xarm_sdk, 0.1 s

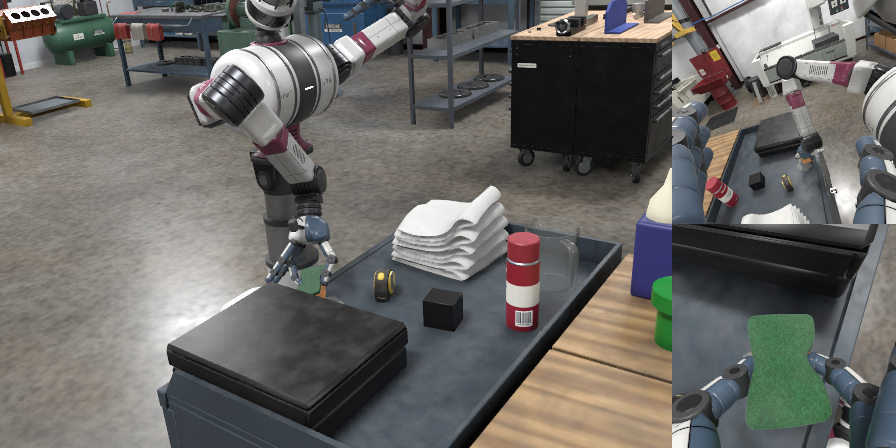R 402 -332 69, 31 -44 -84, -92 -38 -14, 39, tips 0 -30 146, 23 98 133, 0 27 148, -23 101 131. L 306 103 628, 9 -97 -20, -91 0 -42, 126, tips 0 76 145, 23 -74 147, 0 -74 147, -23 -74 147. Camera 1382 -1406 813, -59 71 -39, 79 61 -8
right.set_servo_cartesian([402.3, -331.7, 68.9, -170.9, -31.6, -72.4])
right.set_gripper_position(262)
right.move_thumb(0.0, -29.8, 145.5)
right.move_index(23.0, 97.7, 133.5)
right.move_middle(0.0, 26.7, 148.0)
right.move_ring(-23.0, 101.0, 130.8)
left.set_servo_cartesian([305.8, 102.8, 628.4, -115.6, -62.0, -151.6])
left.set_gripper_position(850)
left.move_thumb(0.0, 75.7, 144.9)
left.move_index(23.0, -74.1, 146.5)
left.move_middle(0.0, -74.1, 146.5)
left.move_ring(-23.0, -74.1, 146.5)

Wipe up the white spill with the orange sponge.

right.set_servo_cartesian([404.8, -329.1, 81.3, -166.5, -21.7, -81.9])
right.set_gripper_position(162)
right.move_thumb(0.0, -24.1, 144.6)
right.move_index(23.0, 100.9, 130.5)
right.move_middle(0.0, 17.2, 145.9)
right.move_ring(-23.0, 101.2, 130.7)
left.set_servo_cartesian([305.7, 102.7, 628.4, -115.7, -61.9, -151.4])
